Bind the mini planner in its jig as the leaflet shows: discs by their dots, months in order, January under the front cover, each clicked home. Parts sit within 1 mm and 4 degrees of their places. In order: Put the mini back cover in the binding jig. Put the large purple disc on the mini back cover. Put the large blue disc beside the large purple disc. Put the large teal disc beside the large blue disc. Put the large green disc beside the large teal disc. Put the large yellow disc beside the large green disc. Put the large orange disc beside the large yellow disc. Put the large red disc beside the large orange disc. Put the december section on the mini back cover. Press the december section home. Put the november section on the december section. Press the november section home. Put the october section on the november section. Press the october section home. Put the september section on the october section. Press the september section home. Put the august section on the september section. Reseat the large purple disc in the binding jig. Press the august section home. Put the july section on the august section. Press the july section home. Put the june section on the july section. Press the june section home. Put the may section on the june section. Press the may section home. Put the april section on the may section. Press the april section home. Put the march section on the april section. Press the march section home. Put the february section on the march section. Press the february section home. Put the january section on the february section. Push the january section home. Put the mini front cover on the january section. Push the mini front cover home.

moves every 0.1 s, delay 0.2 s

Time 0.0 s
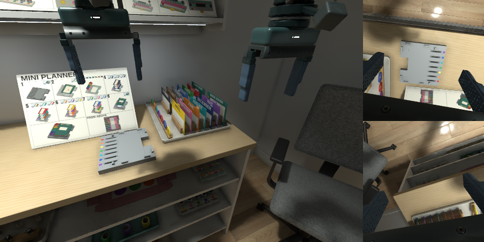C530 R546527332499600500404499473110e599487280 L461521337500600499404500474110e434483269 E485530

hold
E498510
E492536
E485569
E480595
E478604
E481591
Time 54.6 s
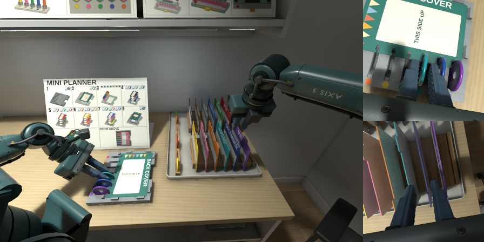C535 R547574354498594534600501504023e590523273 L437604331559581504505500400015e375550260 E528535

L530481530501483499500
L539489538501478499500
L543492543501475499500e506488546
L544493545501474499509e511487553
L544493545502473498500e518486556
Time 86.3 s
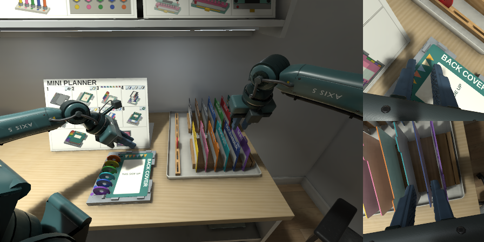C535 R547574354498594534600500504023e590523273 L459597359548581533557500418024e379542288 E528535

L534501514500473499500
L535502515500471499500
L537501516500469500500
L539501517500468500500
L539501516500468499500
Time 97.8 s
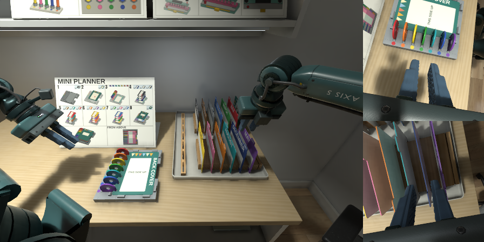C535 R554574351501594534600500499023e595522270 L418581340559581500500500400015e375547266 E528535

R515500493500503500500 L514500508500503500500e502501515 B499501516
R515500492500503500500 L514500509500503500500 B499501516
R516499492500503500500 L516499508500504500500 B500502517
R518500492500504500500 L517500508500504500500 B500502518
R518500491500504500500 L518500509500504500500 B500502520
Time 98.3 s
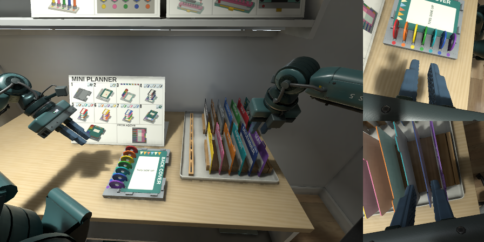C535 R562574348502594535600500493023e601521266 L426581344559581496494500400015e375546273 E528535

R518500490499504500500 L519500509500504500500 B499501520
R519500489500504500500 L520500509500504500500 B499501521
R520500488500504500500 L520500509500504500500 B499502522
R520500488500504500500 L521499509500504499500 B499502522
R520500488500505500500 L521500509500504499500 B499502522
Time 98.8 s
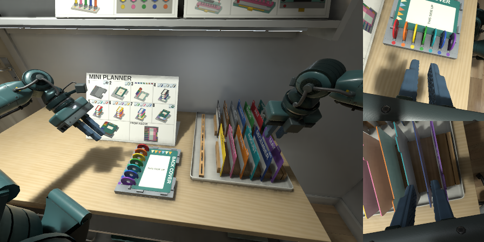C535 R572574342505594534599500486023e608521259 L436581349558581491486500401015e377543283 E528535

R521500487500505500500 L523500508501504500500 B500502523
R521500486499505500500 L523500508501505500500 B500502524
R520501486499505500500 L523500508500505500500 B499501524
R520500485500505500500 L524500507500505500500 B499501524
R521500484500505500500 L525499507500505500500 B499502525
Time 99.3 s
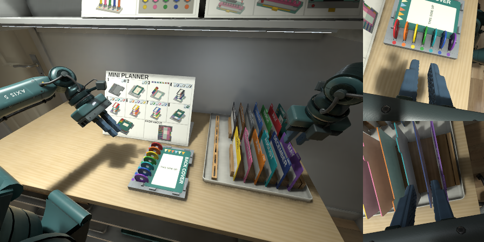C535 R583574335508594533597500477023e615521251 L448581354558581487477500403015e382540294 E528535

R520500484500504500500 L524500507500504500500 B499502525
R520500484500504500500e510498481 L524501507500504500500 B499502525
R520500483500505500500 L525500505500505500500 B500502524
R519500483500505500500 L525499505500505500500 B500502524
R519500483500505500500 L524500506500505500500 B499502524
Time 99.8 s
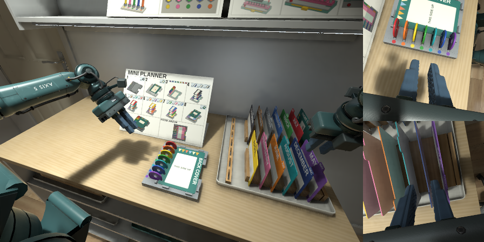C535 R594574327511594533595500468023e621521241 L462581357556581482469500405015e388537305 E528535

R518500482500505500500 L524500505500505500500e516492517 B499502525
R517500482500505500500 L524499503501504500500 B499502524
R517500483499505500500 L524499504501504500500 B499502524
R517500483499504500500 L524500503500504500500 B499502523
R516500483500504500500 L523500503500504500500 B499502522
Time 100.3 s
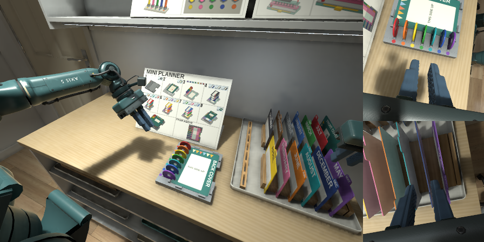C535 R604574317514594532591500460023e625522230 L475581360554581477460500408015e397534314 E528535

R515500483500504500500 L522500502500504500500 B500502522
R515500483500504500500 L522500501500505500500 B500501522
R514500484500504500500 L521500501500504500500 B499501521
R513500484500504500500 L520500501500504500500 B499501519
R511500484500504500500 L519499501500504500500 B499502519
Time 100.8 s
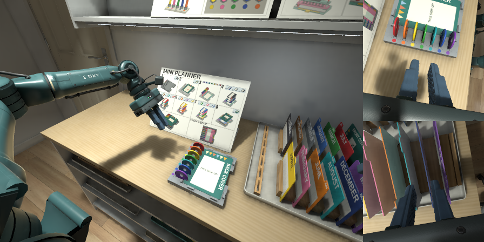C535 R613574308516594530588500453023e628524220 L488581361552581472453500412015e406533322 E528535

R511500485500504500500 L519500501500503500500 B500502518
R511500486500503500500 L518500500500503500500 B500501517
R510500486500503500500e501500485 L517500499500503500500 B500501516
R510500487500503500500e500498488 L516500499500503500500 B499501515
R508500488500503500500 L513500500500503499500 B499501514
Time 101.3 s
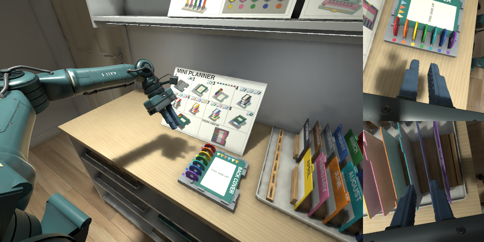C535 R619574299518594529585500447023e630526211 L498581361550581468447499415015e414532328 E528535

R507500489500503500500 L512500500 B499501513
R507500490 L512500499501502500500 B500501512
R506500491499502500500 L511500499501502500500 B500501511
R505500492499502500500 L510500500500502500500 B500501510
R504500493500502500500 L508500500 B500501508
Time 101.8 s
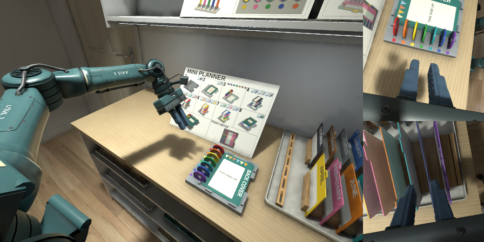C535 R623574293520594528582500443023e630527205 L505581361548581467443500418015e420532331 E528535

R504500494 L507500499500502500500 B500501506
R503500495500501500500 L505500499 B500500505
R502500496 L504500500 B500500504
L503500500 B500500503
R501500499 L502500500
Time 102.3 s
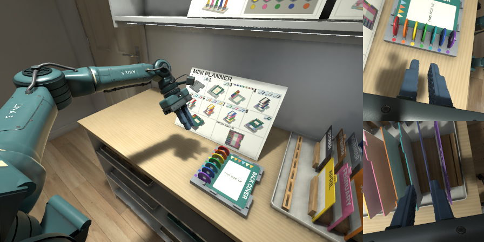C535 R625574290520594527580500440023e630528202 L509581360548581465441500419015e424532332 E528535

hold
hold
hold
hold
E492500
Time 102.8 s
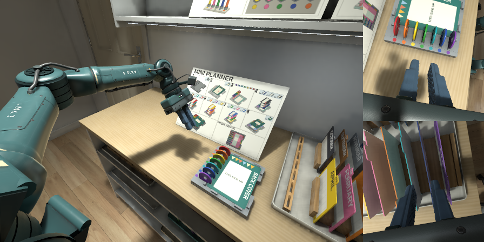C535 R626574290520594527580500440023e630528201 L510581360548581465441500419015e424532332 E528535

E468500
E436500
E407500
E394500
E401500
E427500
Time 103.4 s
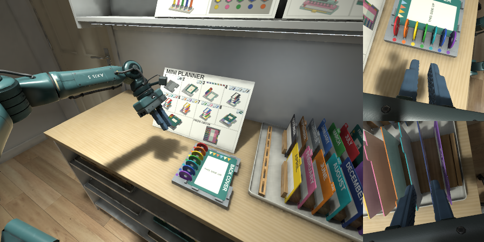C535 R604574322512594532594500465023e632528238 L473581358555581480465500406015e399532308 E512535

hold
hold
hold
hold
hold
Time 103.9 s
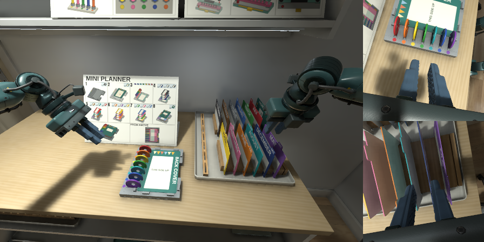C535 R571574349502594534600500495023e623528278 L435581343559581498496500400015e379532273 E494535

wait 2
R502506499
R503513498500501501500
R504520497500502501500
R503522497
R502523498
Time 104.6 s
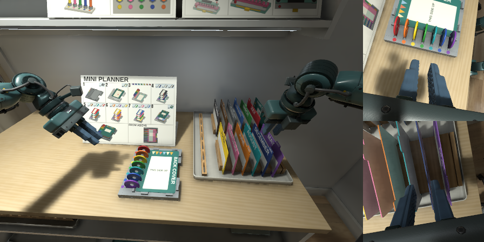C535 R571578349501594534600501494023e624530277 L434581343559581498496500400015e379532272 E494535

R500522499
R500520500
R500518500
R500512500
R500506500
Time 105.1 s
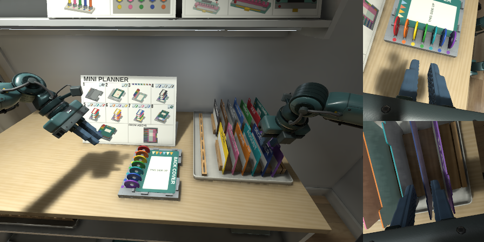C535 R572590348501594534600501494023e624533277 L434581343559581498496500400015e379532272 E494535

hold
hold
R500499500500500500477
hold
R500500500
